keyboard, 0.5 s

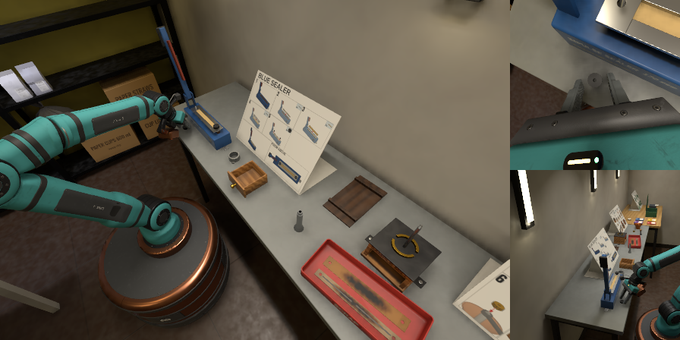R -403 686 943, 15 87 48, 96 0 -29, 44. Base. Camera 710, -7 74 67, 100 9 0

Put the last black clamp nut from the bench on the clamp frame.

> f1 w1
